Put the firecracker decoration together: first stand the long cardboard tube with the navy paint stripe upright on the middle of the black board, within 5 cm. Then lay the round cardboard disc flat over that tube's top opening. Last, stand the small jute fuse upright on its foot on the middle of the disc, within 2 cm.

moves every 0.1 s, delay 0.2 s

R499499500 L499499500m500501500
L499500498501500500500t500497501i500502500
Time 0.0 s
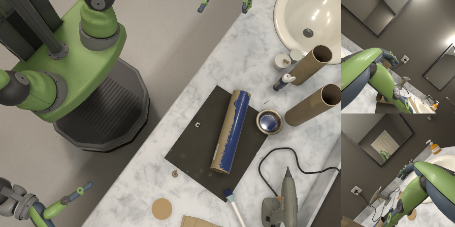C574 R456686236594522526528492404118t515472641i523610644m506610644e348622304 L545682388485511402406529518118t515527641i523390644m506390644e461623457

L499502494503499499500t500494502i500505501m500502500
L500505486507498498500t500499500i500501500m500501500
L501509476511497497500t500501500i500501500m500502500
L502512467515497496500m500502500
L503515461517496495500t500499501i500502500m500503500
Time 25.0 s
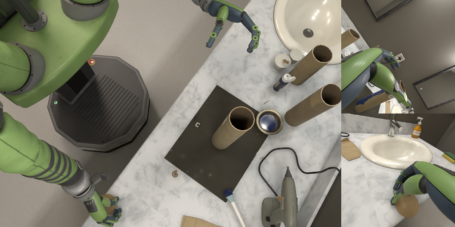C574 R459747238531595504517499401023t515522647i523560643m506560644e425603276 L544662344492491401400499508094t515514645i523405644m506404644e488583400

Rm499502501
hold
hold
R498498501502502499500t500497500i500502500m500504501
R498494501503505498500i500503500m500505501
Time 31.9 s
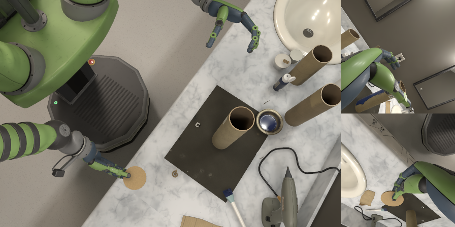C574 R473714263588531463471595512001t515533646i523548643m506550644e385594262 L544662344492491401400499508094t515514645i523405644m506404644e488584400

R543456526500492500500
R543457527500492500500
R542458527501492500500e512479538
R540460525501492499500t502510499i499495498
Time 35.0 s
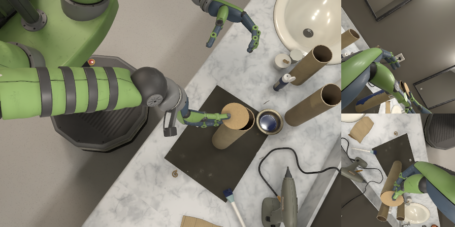C574 R539669296595531502469595500000t515534646i523549644m506550644e410589280 L544662344492491401400499508094t515514645i523405644m506404644e488583400

R499505500
hold
hold
R499500501
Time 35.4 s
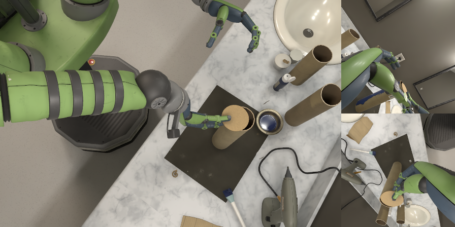C574 R540673295594533502467594500000t515534646i523549644m506550644e412590280 L544662344492491401400499508094t515514645i523405644m506404644e488583400

hold
hold
R498499501t501507499i499496498
Rt500502500i500499499m500499499
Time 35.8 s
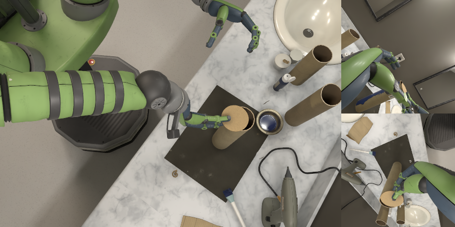C574 R540673295594533502467594500000t515534646i523549644m506549644e412590280 L544662344492491401400499508094t515514645i523405644m506404644e488583400

R498499500t500499500i500501500m500501500
R498499500t500498500i500501500m500501500
Rt500498500i500502500m500502500
Rt500497500i500502500m500503500
R496499501t500493501i500505500m500505500
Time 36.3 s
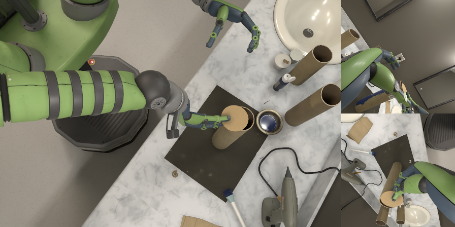C574 R540673295594533502467594500003t515532646i523550644m507551644e412590280 L544662344492491401400499508094t515514645i523405644m506404644e488583400

R493499502i500505500
R488499503t500496500
R486497503499500500500
R488495502
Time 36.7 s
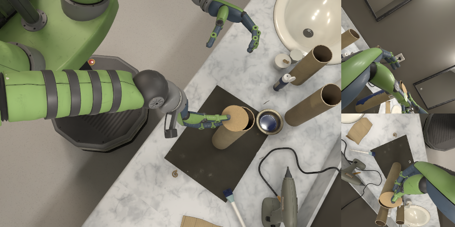C574 R538673296594533502467594500015t515526647i523556644m507556644e411590280 L544662344492491401400499508094t515514645i523405644m506404644e488583400

R492491502
R496490501
R498492501
R499495500
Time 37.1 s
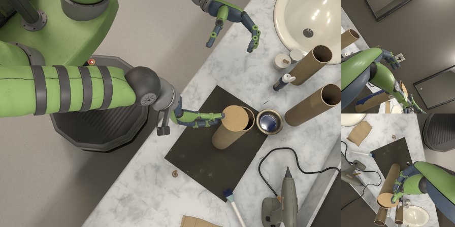C574 R535671296594533502467594500015t515526646i523557644m507556644e408587281 L544662344492491401400499508094t515514645i523405644m506404644e488583400

hold
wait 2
R500499501
R502499501
R505499501
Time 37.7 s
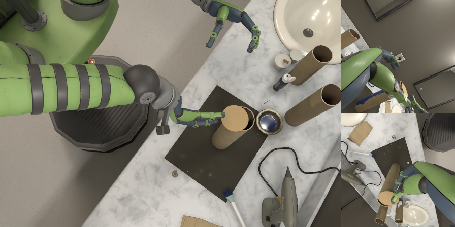C574 R535670296594534502466594500015t515526646i523557644m507556644e407587281 L544662344492491401400499508094t515514645i523405644m506404644e488583400

R506499500
R507499500
R507499501
R507499501
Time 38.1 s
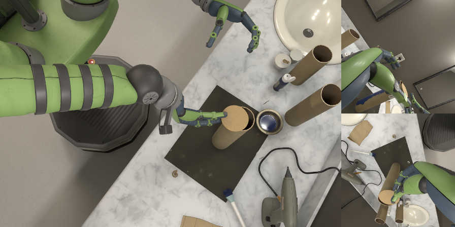C574 R536670296594534502466594500015t515526646i523557644m507556644e408588281 L544662344492491401400499508094t515514645i523405644m506404644e488583400

R507498501
R506499500
R504499501
hold
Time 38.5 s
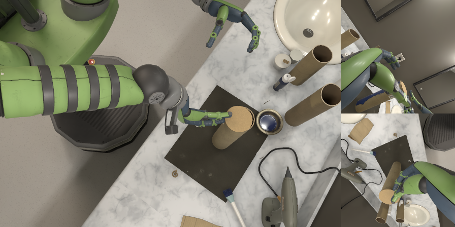C574 R539670296594534502466594500015t515526646i523557644m507556644e410589280 L544662344492491401400499508094t515514645i523405644m506404644e488583400

hold
R499499500
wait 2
R495499500m500501500
R490499500499500500500t500498500i500501500
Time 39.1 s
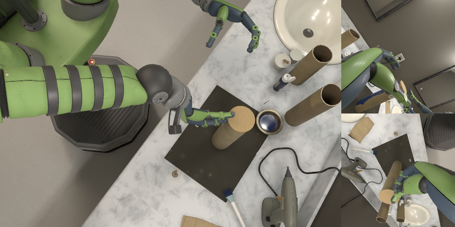C574 R541670296594534502466594500015t515526646i523557644m507556644e412590280 L544662344492491401400499508094t515514645i523405644m506404644e488583400

R482501499497500500500
R476505498495499500500i500501500m500501500
R472513496491497499500
R470520493487496499500t500498500i500501500m500502500
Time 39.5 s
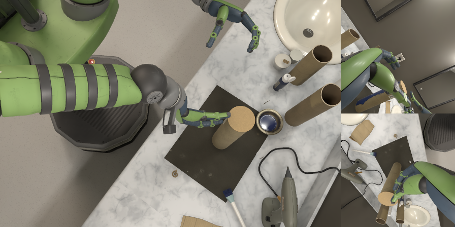C574 R537670296594534501466594498017t515525646i523557644m507557644e409588281 L544662344492491401400499508094t515514645i523405644m506404644e488583400

R471527490483496499500
R473531489481496499500i500501500e505488525
R475532489480496499500e510493522
R476531490481495499500
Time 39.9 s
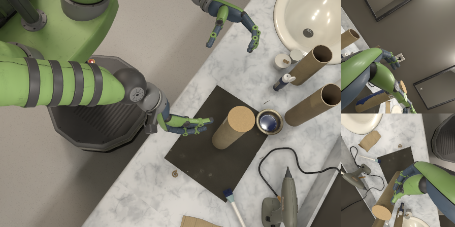C574 R527678293595532500468593480020t515523647i523558644m507559644e405583286 L544662344492491401400499508094t515514645i523405644m506404644e488583400

R476531489481495498500t500499500i500501500m499501500
R475533488480495498500
R474534488479495498500t500498500i500502500m500501500
R474535488478495498500
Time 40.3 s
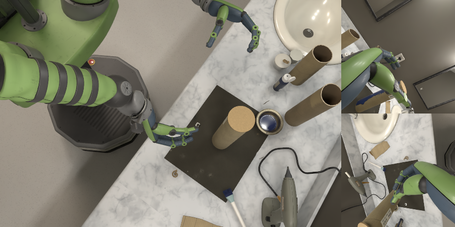C574 R518690288595530498472585456021t515523647i523559644m506560644e408582290 L544662344492491401400499508094t515514645i523405644m506404644e488583400

R474534488478495497500m500501500
R473535488478494497500
R473535488478494498500t500499500i500501500m500501500
R473535488478495498500
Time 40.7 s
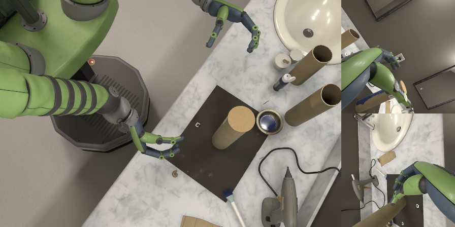C574 R509703283596527496478571433024t515521647i524561644m506561644e416589285 L544662344492491401400499508094t515514645i523405644m506404644e488583400

R474536487478495498500t500498500m500501500
R476536486479495498500
R480535483479495498500i500501500m500501500
R485534479478495498500
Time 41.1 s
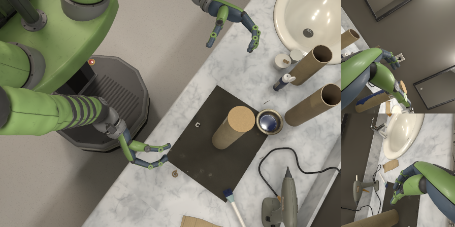C574 R500716279597524497485550415026t515520647i524562644m506562644e427602280 L544662344492491401400499508094t515514645i523405644m506404644e488583400

R491534475478495497500t500499500i500502500m500502500
R495534473478495497500
R498532472480495498500e523552497
R500529474481496498500
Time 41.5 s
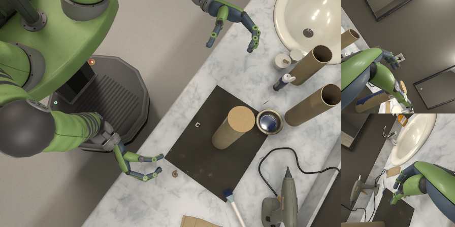C574 R495728271598520497492525404029t515519647i524563644m506563644e439621276 L544662344492491401400499508094t515514645i523405644m506404644e488583400

R500523479485496499500
R500516485489498499500
R499509491494499499500
hold
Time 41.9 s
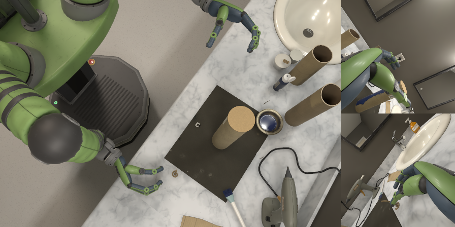C574 R495739262598518499498504400030t515519647i524564644m506564644e446638275 L544662344492491401400499508094t515514645i523405644m506404644e488583400

R499501499499500500500
hold
hold
hold
R503500503t500502500i499498499m500499499
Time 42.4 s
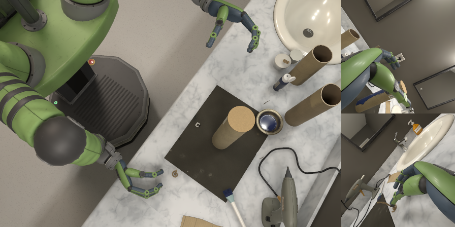C574 R495740260599517499499500400030t515519647i524564644m506564644e447642274 L544662344492491401400499508094t515514645i523405644m506404644e488583400

R507502506
R514506510t500501500i500499500
R518508512t500501500m500499500
R521507510t500502500i500500501
R520505507t500505500i500496500m500496500
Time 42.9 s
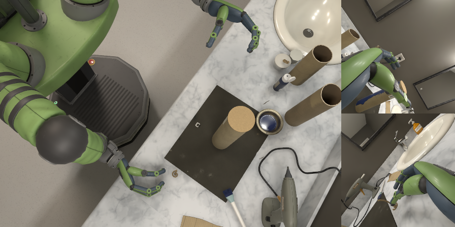C574 R498741262599517499499500400027t515520647i523562643m506563643e448643275 L544662344492491401400499508094t515514645i523405644m506404644e488583400

R517503503i500495500m500496500
R514502502t500505500i500495500m500496501
R510501500t500505499i500495500m500496500
R507501500t500505500i500495500m500495500
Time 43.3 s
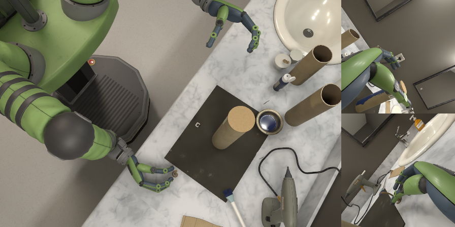C574 R504744265599517499499500400022t515523647i523560644m506560643e450646278 L544662344492491401400499508094t515514645i523405644m506404644e488583400

Rt500505500i500495500m500495500
Rt500505499i500495500m500495500
Rt500504499i500495500m500495500
Rt500499500i500495500m500495500
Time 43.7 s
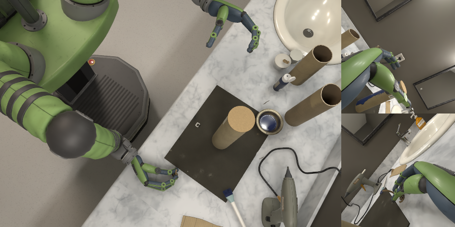C574 R509745265599517499499500400008t515530646i523553644m506554644e451646279 L544662344492491401400499508094t515514645i523405644m506404644e488583400

Rt500501500i499498499m500499499
hold
Rm500501499
hold
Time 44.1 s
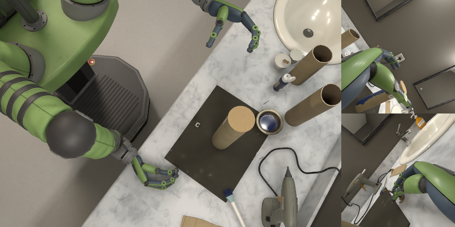C574 R509745265599517499499500400004t515531646i523549644m506550644e451646279 L544662344492491401400499508094t515514645i523405644m506404644e488583400

hold
R499495500
R500490500
R502479502500499500500e498480505
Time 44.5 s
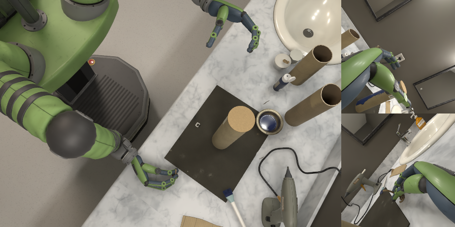C574 R509745265599517499499500400004t515532646i523550644m506552644e451646279 L544662344492491401400499508094t515514645i523405644m506404644e488583400

R505469504500498500500
R510456508500496500500
R514448510500495500500
R518442513500494500500
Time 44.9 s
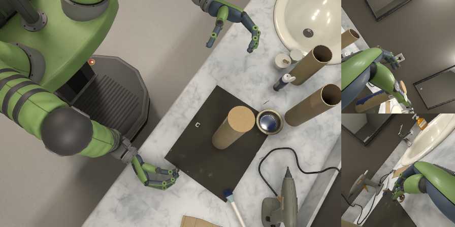C574 R509738265599517500500500400004t515532646i523550644m506552644e450640280 L544662344492491401400499508094t515514645i523405644m506404644e488583400

R520440514500493500500e481444514
R521438515500492499500e478445516
R521438515500492499500
R520438514500493500500
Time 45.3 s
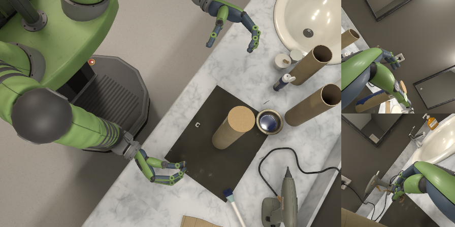C574 R515722269598517505506500400004t515532646i523550644m506552644e444621283 L544662344492491401400499508094t515514645i523405644m506404644e488583400

R521438515500493500500
R521438515500492500500
R521438515500492500500
R521438514499492500500e468464514
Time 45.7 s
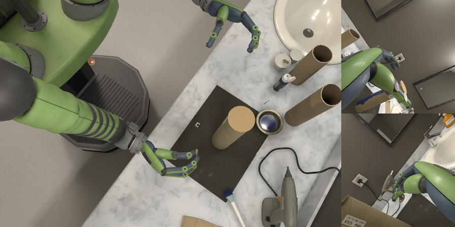C574 R524697276597517516516500401004t515532646i523550644m506552644e434602288 L544662344492491401400499508094t515514645i523405644m506404644e488583400

R521439514499493500500e470469515
R522444516500493499500
R524451517500493499500
R527465519500492500500
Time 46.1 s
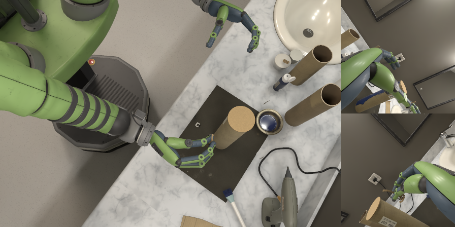C574 R532674281595517525526499403004t515532646i523550644m506552644e422588293 L544662344492491401400499508094t515514645i523405644m506404644e488583400

R530479521500492500500
R530493521500493500500
R528502519500495500500
R521505515500496500500
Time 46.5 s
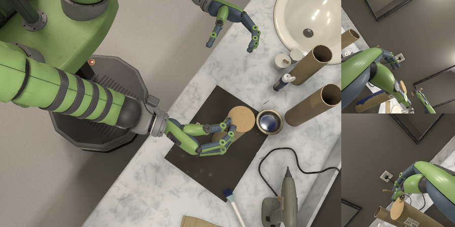C574 R540661288593517533534499406004t515532646i523550644m506552644e417584296 L544662344492491401400499508094t515514645i523405644m506404644e488583400

R513504511
R506502505
R501500502500499499500
hold
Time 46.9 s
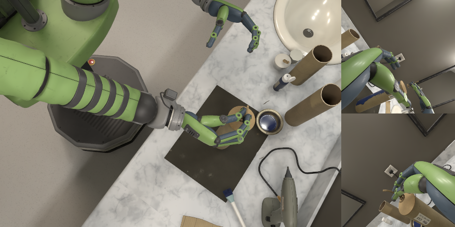C574 R550662294590517539540500408004t515532646i523550644m506552644e423588297 L545662344492491401400499508094t515514645i523405644m506404644e488583400

hold
hold
R499502501
R499506501
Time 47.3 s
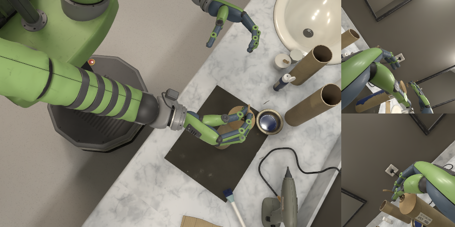C574 R551662295590517540541499409004t515532646i523550644m506552644e424588297 L544662344492491401400499508094t515514645i523405644m506404644e488583400

R500509500
R499510500
R499508500
R499505501
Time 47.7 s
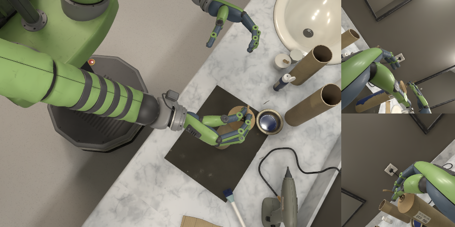C574 R551665295590517540541499409004t515532646i523550644m506552644e425589296 L545662344492491401400499508094t515514645i523405644m506404644e488583400

R499502501
hold
hold
R498500500t500502500i500499500
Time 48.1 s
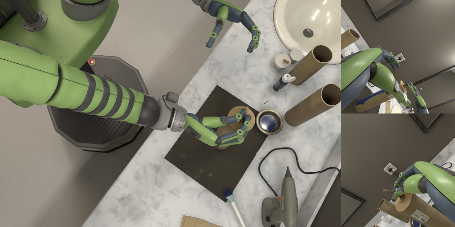C574 R551667295590517540541499409004t515532646i523550644m506552644e426591296 L544662344492491401400499508094t515514645i523405644m506404644e488583400

Rt500501500i500499500
Rt500499500i500501500m500501500
R498499500t500498500i500501500m500502500
Rt500497500i500502500m500503500e502499504
R498499500t500499500i500500499m500501500
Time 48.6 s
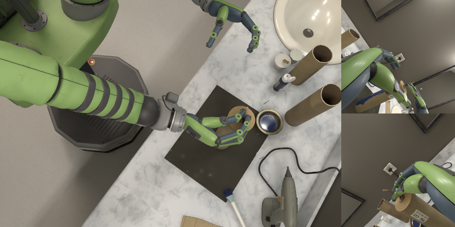C574 R551667295590517540541499409004t515532646i523551644m506552644e426591296 L544662344492491401400499508094t515514645i523405644m506404644e488583400

R496499500t500496500i500503500m500502500
R493499497i500503500m500502500
R487497495t500491500i500508500m500508500
R481495493t500497500i500502500m500502500
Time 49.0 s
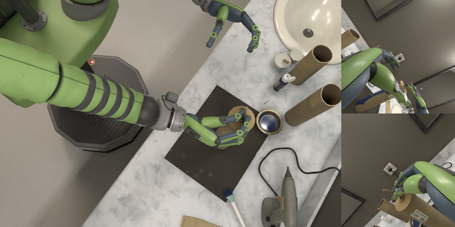C574 R550667295590517540541499409008t515530646i523552644m506554644e427590297 L545662344492491401400499508094t515514645i523405644m506404644e488583400

R472493493t500493500i500506500m500506500
R465493495t500497500i500503500m500502500
R458492498t500491500i500508500m500508500
R454492501t500488500i500511500m500510500
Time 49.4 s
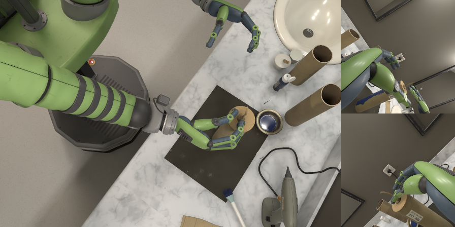C574 R545666293590517540541499409019t515524646i523558644m506559644e422588295 L545662344492491401400499508094t515514645i523405644m506404644e488583400

R454492503i500509500m500508500
R459493504500500500500
R469494503
R479496502
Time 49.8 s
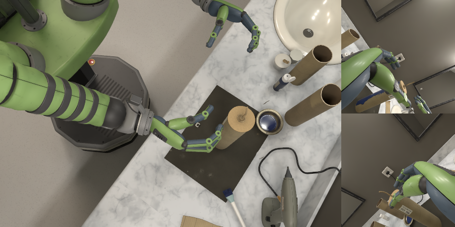C574 R529663293590517540541499409042t515512647i523570644m506570644e411582293 L544662344492491401400499508094t515514645i523405644m506404644e488583400

R489498501
hold
hold
hold
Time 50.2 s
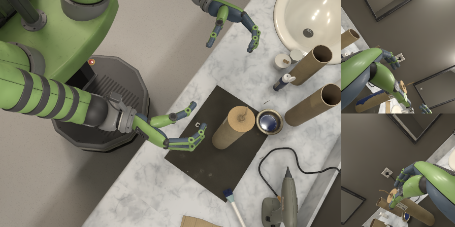C574 R520662293590517540540499409045t515511647i523571644m506571644e405579293 L544662344492491401400499508094t515514645i523405644m506404644e488583400

hold
hold
hold
hold
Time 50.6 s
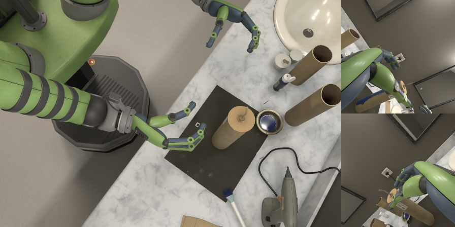C574 R520662293590517540541499409045t515511647i523571644m506571644e405579293 L544662344492491401400499508094t515514645i523405644m506404644e488583400

hold
hold
hold
hold
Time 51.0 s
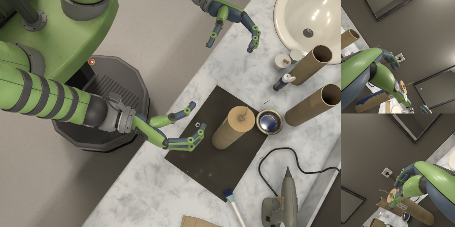C574 R520662293590517540541499409045t515511647i523571644m506571644e405579293 L544662344492491401400499508094t515514645i523405644m506404644e488583400

done
